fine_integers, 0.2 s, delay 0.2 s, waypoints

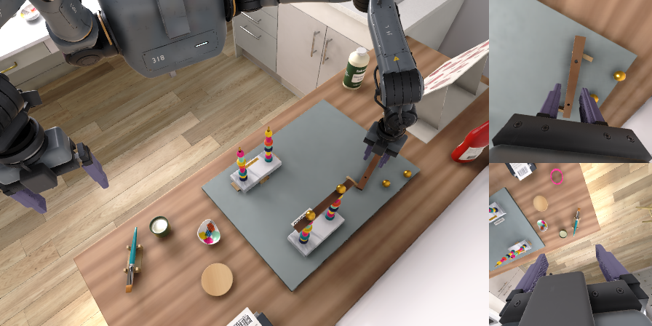R 530 -313 432, 0 0 -100, 0 -100 0, 94. L 557 401 74, 0 0 -100, 88 48 0, 37. Base. Camera 892 -130 894, -51 18 -84, 42 91 -6
53029,-31329,43181,31407,6,10,9400,55657,40073,7429,-16066,-26990,71,3672,0,0,0

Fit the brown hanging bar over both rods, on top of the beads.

53036,-31328,43188,31411,6,11,9400,55824,40436,6629,-15711,-27199,71,3672,41,-3,-7
